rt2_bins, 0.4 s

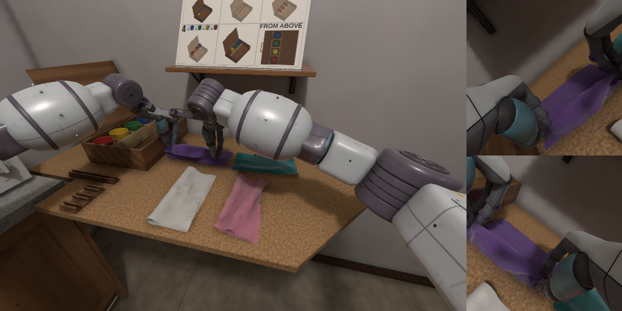R 822 185 975, 0 0 -100, 100 3 0, 0, tips 24 54 153, 30 74 153, 5 62 155. L 853 374 982, 0 0 -100, -96 29 0, 0, tips 22 -51 154, 29 -68 155, 5 -63 155. Base. Head 10 32. Camera 248 15 1326, 84 14 -52, 17 -99 0

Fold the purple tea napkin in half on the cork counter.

0 145 126 123 128 128 127 255 128 128 128 128 128 128 128 128 128 148 125 124 128 129 126 255 128 128 128 128 128 128 128 128 128 128 128 128 128 128
